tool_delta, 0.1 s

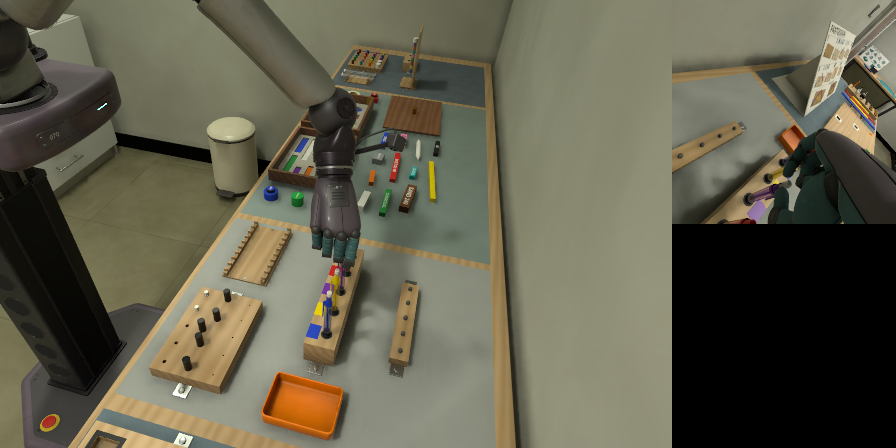R 39 509 521, 0 100 0, 11 0 -99, 5, tips 18 32 106, 18 61 107, 7 43 70, -10 41 63, -22 40 57. Base. Camera 649, 3 64 77, 100 -5 0

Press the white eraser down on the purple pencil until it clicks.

R498500494500500500499t500500500i500500500m499500502r500499501l501499502 B500500500
